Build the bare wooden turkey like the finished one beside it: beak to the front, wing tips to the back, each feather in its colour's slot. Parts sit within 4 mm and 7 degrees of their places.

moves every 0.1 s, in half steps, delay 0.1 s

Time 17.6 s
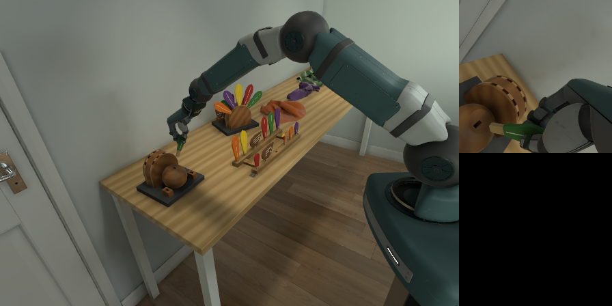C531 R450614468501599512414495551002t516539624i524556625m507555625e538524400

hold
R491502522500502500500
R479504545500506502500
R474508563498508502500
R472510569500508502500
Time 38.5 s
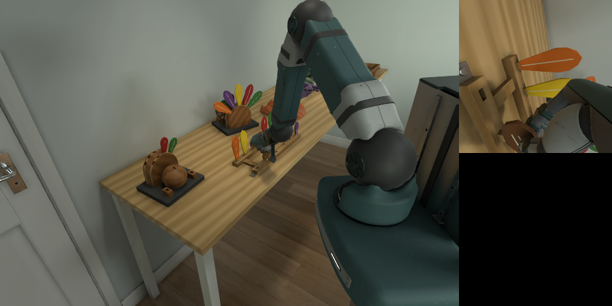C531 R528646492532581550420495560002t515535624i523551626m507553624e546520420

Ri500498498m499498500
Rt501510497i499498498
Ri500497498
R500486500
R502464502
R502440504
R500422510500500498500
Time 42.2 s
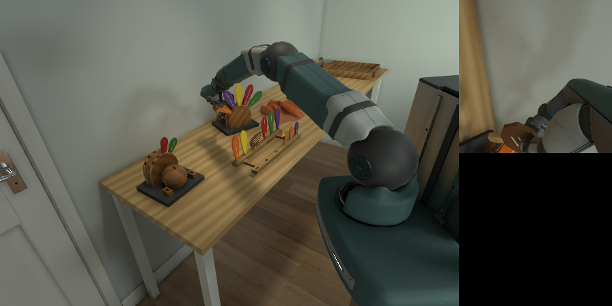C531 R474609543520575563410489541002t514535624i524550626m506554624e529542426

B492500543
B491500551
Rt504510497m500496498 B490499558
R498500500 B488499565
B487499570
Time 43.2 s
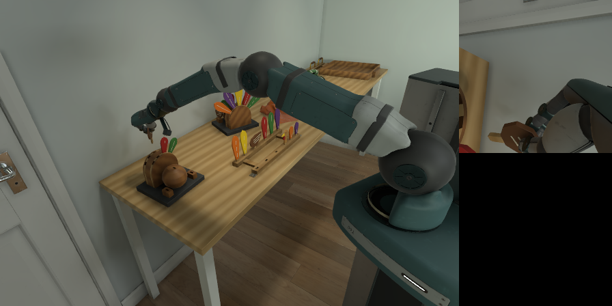C531 R410609473488575565401489494002t515535624i524550626m506553624e514542396

B485499581
B486499577
B487499574
B487499570
B488499564
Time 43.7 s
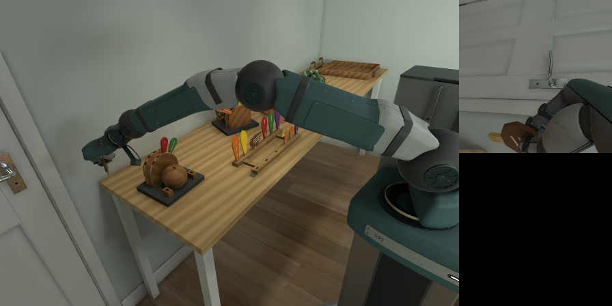C531 R391609421470575558407489466002t515535624i524551626m506553624e513542377

B489499557
R500500500 B491499549
R498500501 B493499541
B494499532
R501500502 B496500522
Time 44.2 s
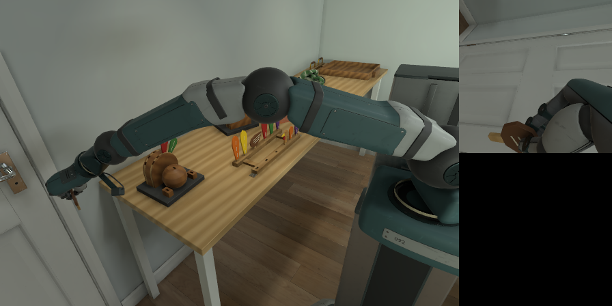C531 R387609387460575552414489450002t515535624i524551626m506553624e515542365

B497500513
R499500503
B495500502
B488500502
B480500504
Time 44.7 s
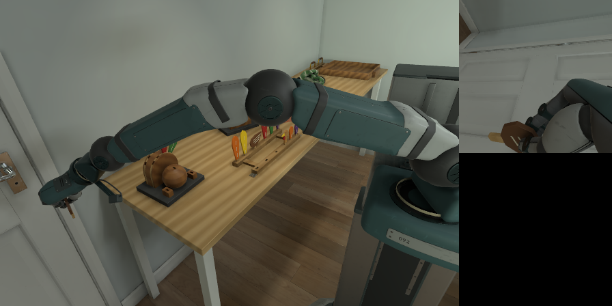C531 R388609384459575551415490448002t515535624i524551626m506553624e516542366

B473500505
B466499507
B460499509
B454499509
B448499509
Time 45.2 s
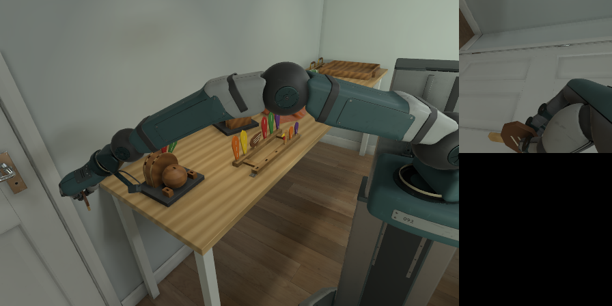C531 R398609394457575550417489445002t515535624i524551626m506553624e526542379

B443499512
B440499513
B436499514
B432499515
B429499516
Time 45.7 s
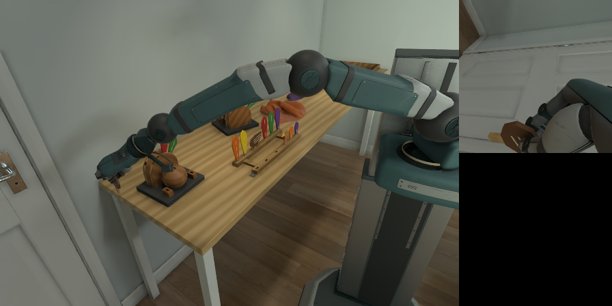C531 R414609412455575548420489441002t515535624i524551626m506553624e543542404

B428499517
B427499517
B427499517
B428499517
B429499517
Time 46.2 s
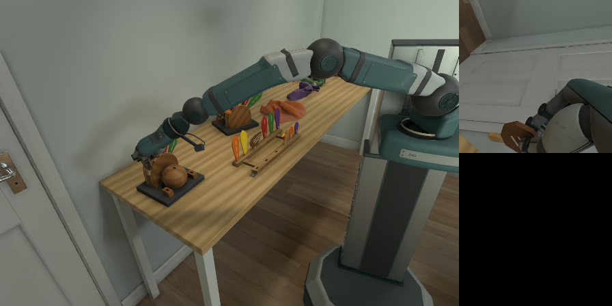C531 R431609433452575545424489436002t515535624i524551626m506553624e561542434

B431499516
B434499515
B438499514
B441499514
B445499513
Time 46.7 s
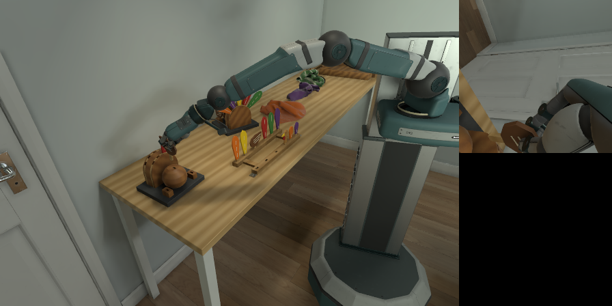C531 R446609453449575542428489431002t515535624i524551626m506553624e575542461

B451499511
Ri500500499 B457499509
B463499507
B470500506
B477500504
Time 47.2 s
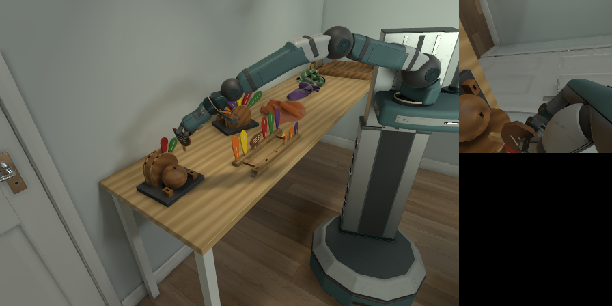C531 R454609467448575540430489429002t515535624i524551626m506553624e583542479

B484500504
B491500503
hold
hold
hold
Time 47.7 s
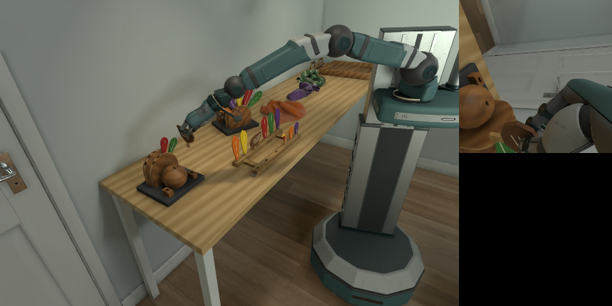C531 R456609470448575540431489429002t515535624i524551626m506553624e585542483

hold
hold
hold
R499524496502498499500 B500500500
R496550493503498497500
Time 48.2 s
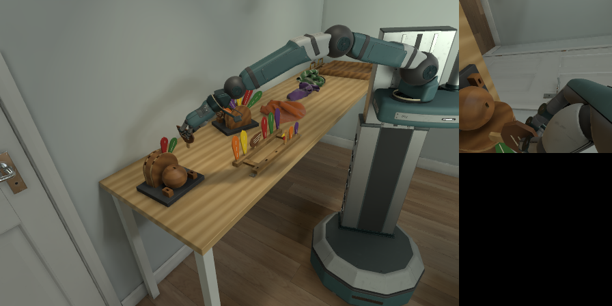C531 R456611470447575540431490428002t515535624i524551626m506553624e584543483

R495572491503496497500
R495578491503496497500
R498572494
R499564496
R499552498
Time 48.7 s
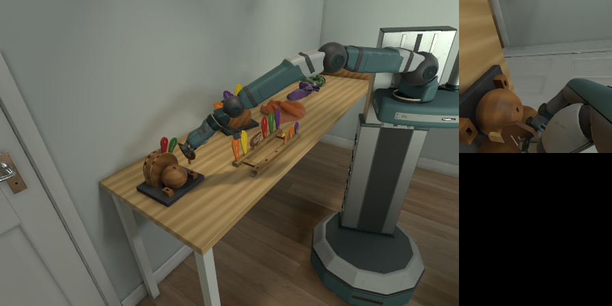C531 R455630468448575540432493427002t516535624i524551626m506553624e581557482

R499538498
R502520499
hold
hold
hold
R498506499501500498500
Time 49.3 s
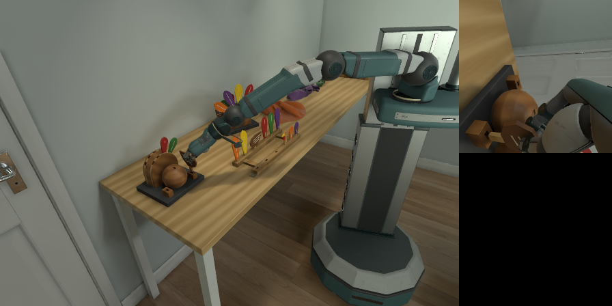C531 R455635468448575540432493427002t516535624i524551626m506553624e580561482

R498512499
R500516500
R500512500
R500508500
hold
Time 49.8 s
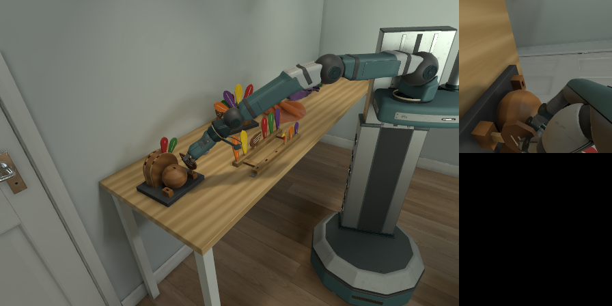C531 R455638468449576541433494426002t516535624i524551626m506553624e580564482

hold
hold
R502508499501500502500
R502516499
R500518500
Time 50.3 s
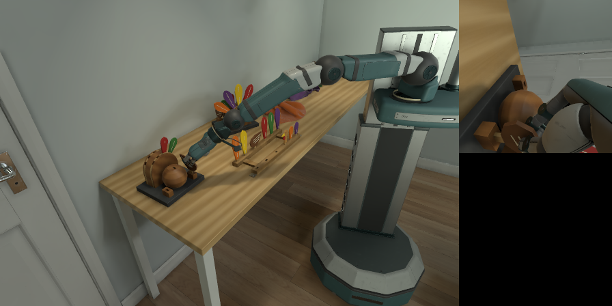C531 R455640468448575541433494426002t516535624i524551626m506553624e580565482

R500512500
R500508500
hold
hold
Rt501507498m500497499
Rt501503499m500499499
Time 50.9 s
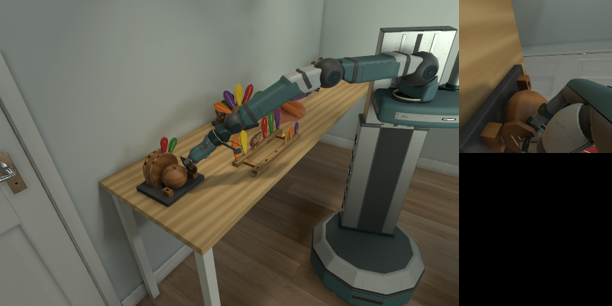C531 R455641468448575541433493426002t515535624i524551626m506553624e580567482

Rt500499500i500501501m500501500
Rt501497500i500504501m500504500
Rt501496500i501506501m500506500
Rt500494500i500513500m500508501
Rt500498500i500512500m500505501
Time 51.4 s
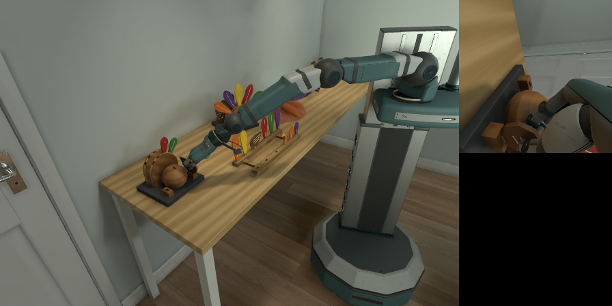C531 R455642468448575541433494426010t516531624i524555627m507558624e580567482

Rt500501500i499506499m500503501
R500498500t500502500
Ri500498499
hold
hold
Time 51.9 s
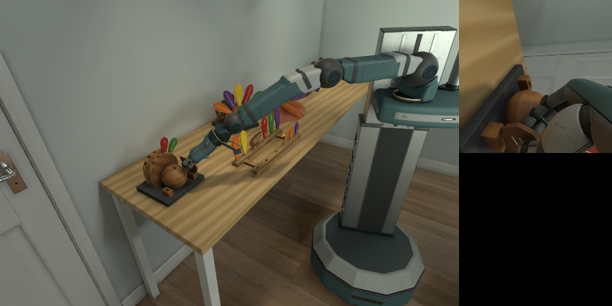C531 R455642468448575541433493426016t515531625i524562625m507562625e580567482

hold
R506474498t500498500i500502500m500503500
R513452494496502499500
R538452481483508499500m500502500
R567470466470516496500
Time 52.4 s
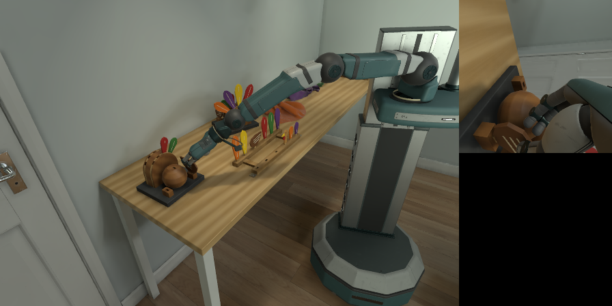C531 R457636467449576539432491427020t515529625i524564625m507564625e581556481

R590482458461520494500
R601490455456522492500
R609494452452524491500
R614498453449526490500
R617498456449526488500
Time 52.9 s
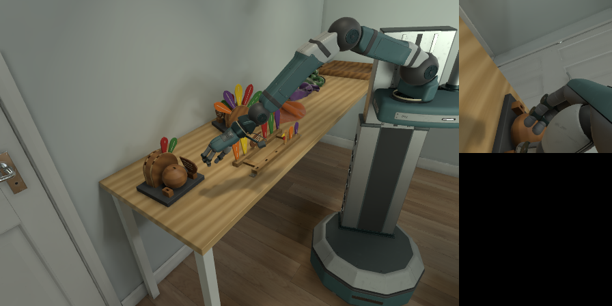C531 R483632454459590515418471450020t515529625i524564625m507564625e591531477

R617498458449526488500
R618498462446526486500
R619498464446526484500
R620498470446528484500
R620498474445526482500
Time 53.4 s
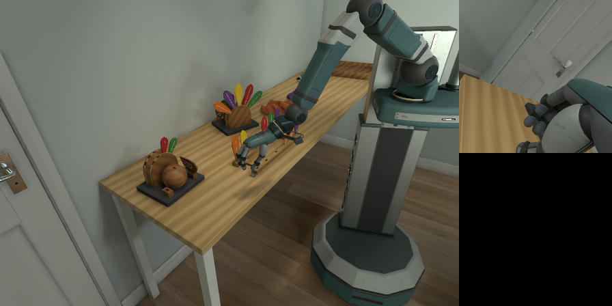C531 R515631443469593479407466487020t515529625i524564625m507564625e602517474

R619498479445526482500
R615498482445526482500
R607498488449524481500
R596498494456522483500
R582498495461518486500
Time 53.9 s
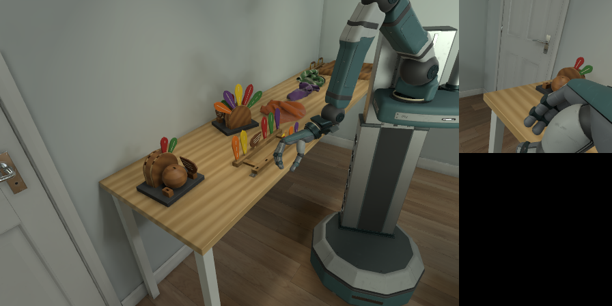C531 R545630438472578443404483523020t515529625i524564625m507564625e609510472

R566498498468514488500
R537500498481508491500
R514502498
hold
R499500498
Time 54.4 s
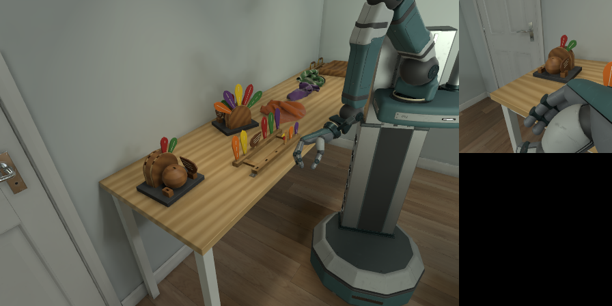C531 R557629437472568432406496534020t515529625i524564625m507564625e610510471

B499500499
B494500495
B483500487
B470501477
R502498506500500500500 B459501467
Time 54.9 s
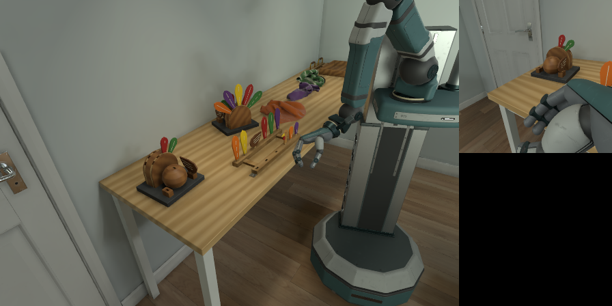C531 R556629444471568433407496536020t515529625i524564625m507564625e611510479

B450502461
R501500502 B443502455
B437503452
B434503450
B434503450
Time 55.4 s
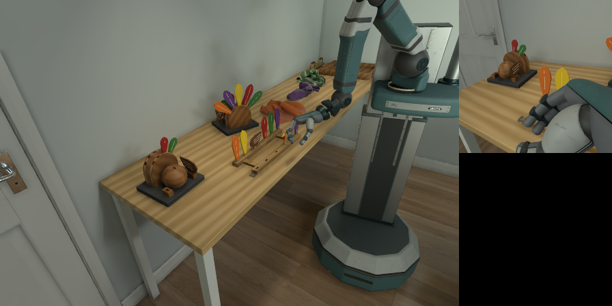C531 R559629491460568438414496551020t515529625i524564625m507564625e619510518

B438503452
B443503456
B450502462
B458502470
B470501478
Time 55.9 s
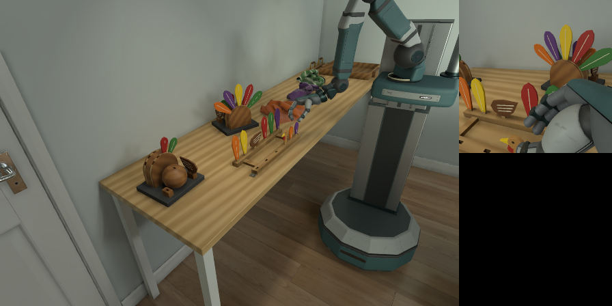C531 R569629538451568445423496564020t515529625i524564625m507564625e632510552

B482501487
R499502496
hold
R499500498
hold
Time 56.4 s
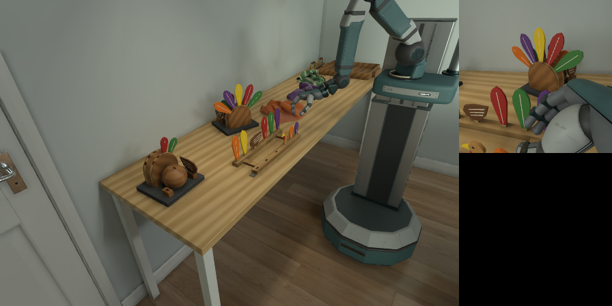C531 R573629546449568447425496566020t515529625i524564625m507564625e635510557

hold
hold
hold
R500524500498500501500 B500500500
R500548500498502504500
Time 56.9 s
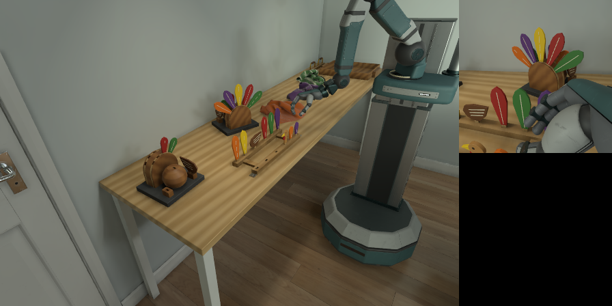C531 R573631547449568447426496567020t515529625i524564625m507564625e633511557

R499562498
R499562498
R500554500
R500544500
R500526500500500500500
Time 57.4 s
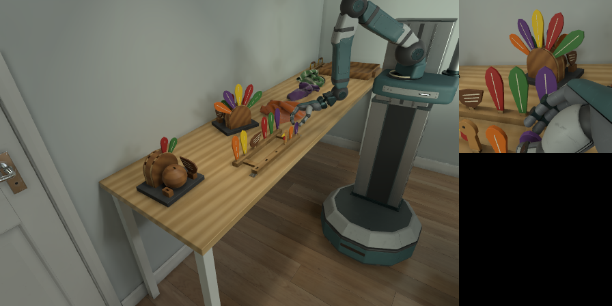C531 R572645546448566447426495567020t515529625i524564625m507564625e621526557

hold
hold
hold
Rt500506500i500495500m500495500
hold
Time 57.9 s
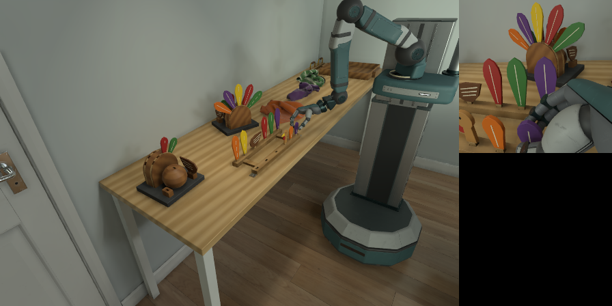C531 R572647546448566447426495567019t515530625i524563625m507564625e620527557

Rt500506500i500495500m500495500
Rt500505500i500495500m500495500
Rt500505500i500495500m500495500
Rt500505500i500495500m500495500
Rt500502500i500494500m500494500
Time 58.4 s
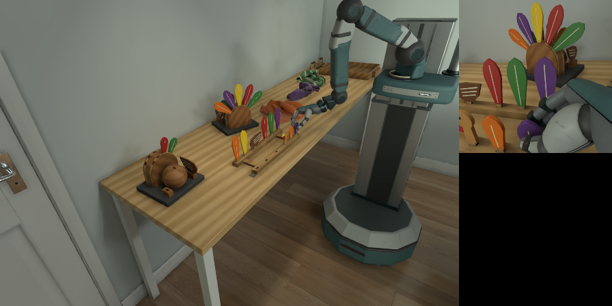C531 R572647546448566447426495567004t515537625i524556626m507556626e620527557

Rt500504498i499498499m500498499
Rt500508497i499497498m499498498
Rt501512496m499497498
R498500501i499497499m499497498
Ri499496499m500496498
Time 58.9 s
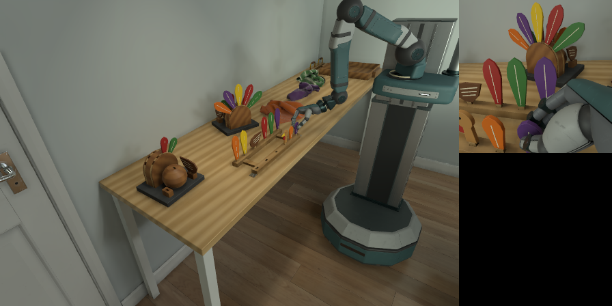C531 R572647546448566447426495567002t515539624i524556626m506555626e620527557

Ri499495498
Rt501509497i499494498m500495498
hold
R500496500
R500476500
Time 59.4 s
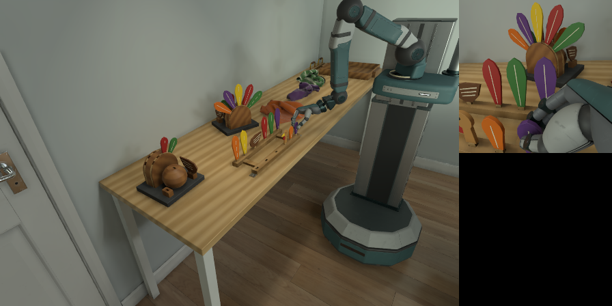C531 R572646546448566447426495567002t515538624i524555626m507555625e621527557

R500454500
R496436501
R484424502502500499500
R465412504503500498500
R445408505503500498500
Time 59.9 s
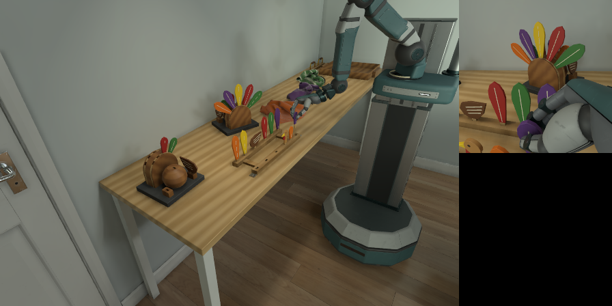C531 R568629547448567447426495567002t515538624i524555626m507555625e634511557

R425408508505498496500
R413414512508498494500
R400424515508498494500
R394436517508498494500
R388448522508498494500
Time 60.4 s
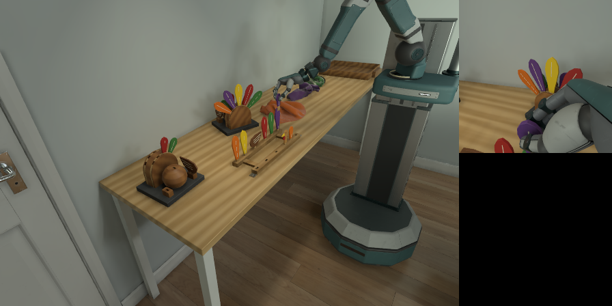C531 R541606550453574451424495565002t515538624i524555626m507555625e645502559

R384456524508498494500
R386456526508498494500
R388452526508498494500
R398450526506498495500
R410452524506498495500
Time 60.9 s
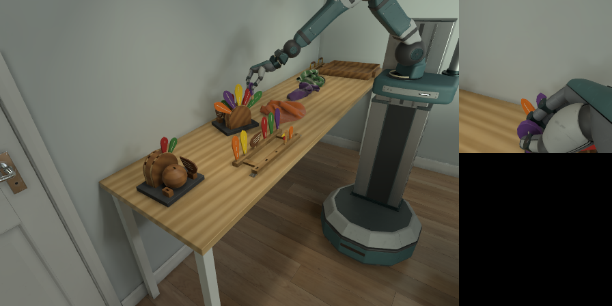C531 R515595556458579456423495563002t515538624i524555626m507555625e635509561

R424458523505500496500
R439466519503500498500
R466480511
R488492504
hold
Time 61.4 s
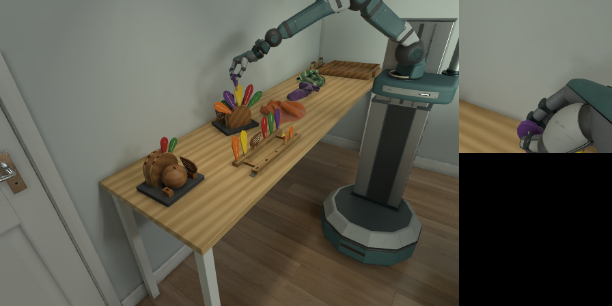C531 R502587560461582457422496563002t515538624i524555626m507555625e629516562

hold
hold
B504500500
B512500500
B521500500
B529500499
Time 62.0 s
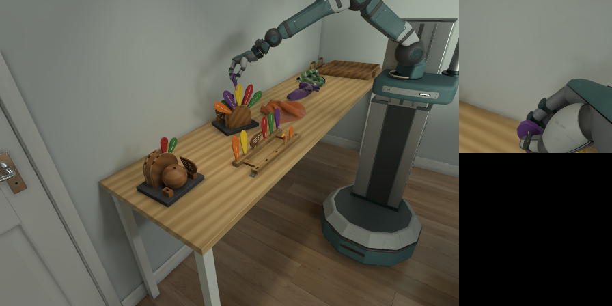C531 R500587557460581457422495563002t515538624i524555626m507555625e626516558

B537500499
B544500499
R499502498502500499500 B550500499
B556500500
B561500500
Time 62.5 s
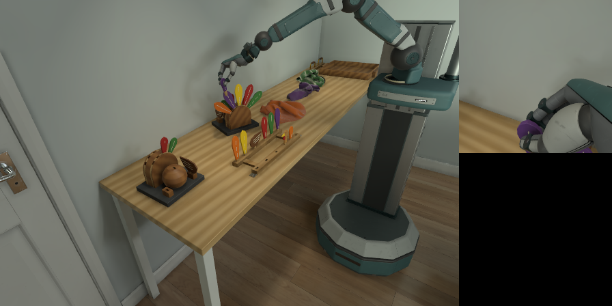C531 R483587537461582457422495563002t515538624i524555626m507555625e610516540

B565500500
B568500500
B571500500
R499500498 B571500500
B571500500
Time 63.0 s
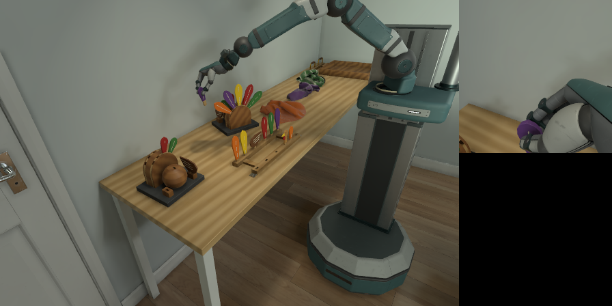C531 R462587512461582458422495563002t515538624i524555626m507555625e587516511

B570500501
B568500501
B565500501
B561500500
B556500500
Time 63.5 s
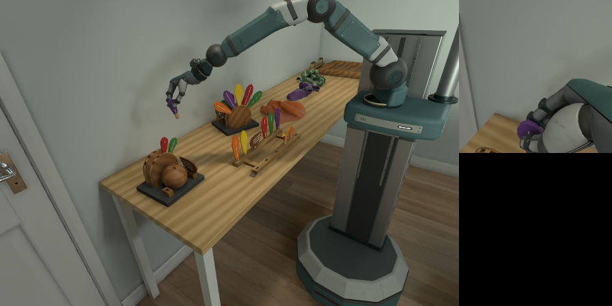C531 R438588483461582457422495563002t515538624i524555626m507555625e564516483

B550500500
B543500500
B536500500
B528500500
B520500500
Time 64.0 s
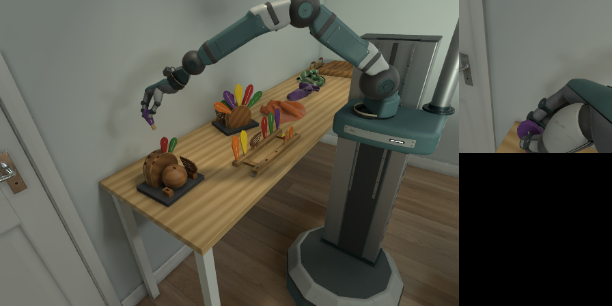C531 R423588465461582458422495563002t515538624i524555626m507555625e549516467

B511500500
hold
hold
hold
R499500498500500500500
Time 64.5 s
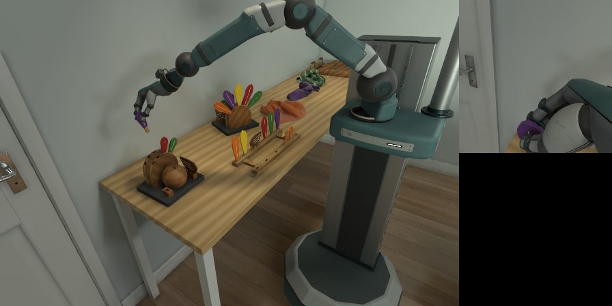C531 R421587462461582457422495563002t515538624i524555626m507555625e548516465

hold
hold
hold
R501526502
R501552502
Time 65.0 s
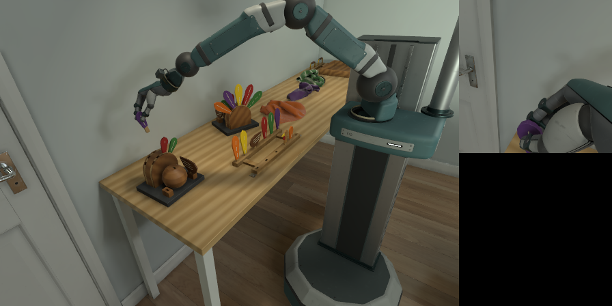C531 R421588462461582457422495563002t515538624i524555626m507555625e547517464

R504572505498502501500
R506578505
R509572508
R507564509
R506550508
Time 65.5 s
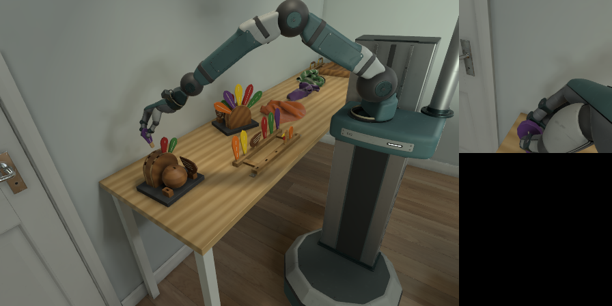C531 R422606463460581458423495563002t515538624i524555626m507555625e542523465

R506538508500500500500
R504520505
R501506502500500500500
hold
hold
R501506502
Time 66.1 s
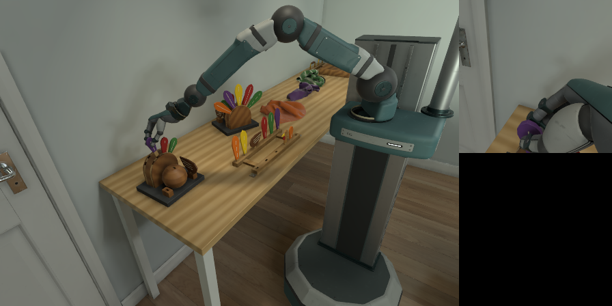C531 R423613464460581458423495564002t515538624i524555626m507555625e541525466

R502512503
R502516503
R502514503
R501508502
hold
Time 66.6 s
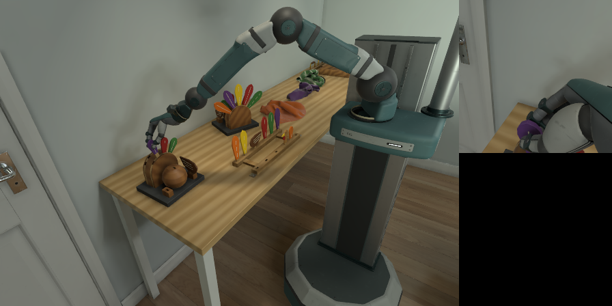C531 R423616465460581458423495564002t515538624i524555626m507555625e540526466

R500500500
hold
hold
hold
R501508502
R502516503501500502500
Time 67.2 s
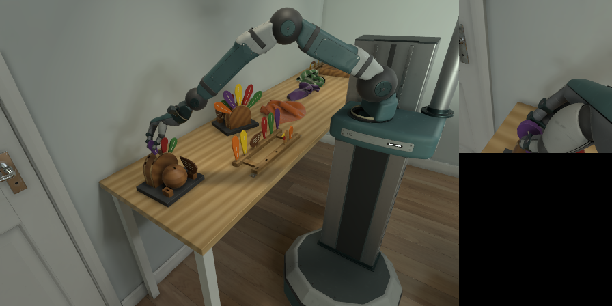C531 R423617465460581458423495564002t515538624i524555626m507555625e540527466

R502518503
R502514503
hold
hold
hold
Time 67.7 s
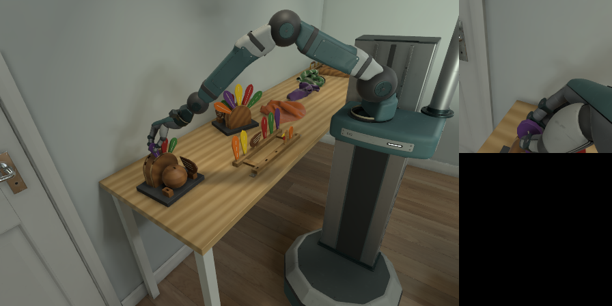C531 R424620466459581459423494564002t516538624i524555626m507555625e539528466

Rt501507498i499496498m500496498
Rt500502499i500499499m500499499
Rt500499500i500501500m500501500
Rt500497500i500503500m500503500
Rt500495500i500505500m500505500
